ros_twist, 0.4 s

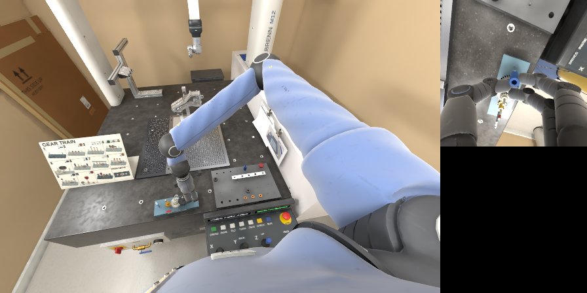R 510 31 104, 0 0 -100, -98 -19 0, 2, tips 0 -15 158, 15 17 160, -15 1 156. Base. Camera 133 -26 874, 63 -19 -75, -28 -96 0

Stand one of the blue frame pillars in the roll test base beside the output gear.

twist: {linear: {x: 0.001, y: 0.000, z: -0.009}, angular: {x: 0.00, y: 0.00, z: 0.00}}
gripper: {position: 0.000}
thumb: {thumb_x: 0.000, thumb_y: 0.000, thumb_z: 0.000}
index: {index_x: 0.000, index_y: 0.000, index_z: 0.000}
middle: {middle_x: 0.000, middle_y: 0.000, middle_z: 0.000}
cmd_vel: {linear: {x: 0.000, y: 0.000}, angular: {z: 0.000}}
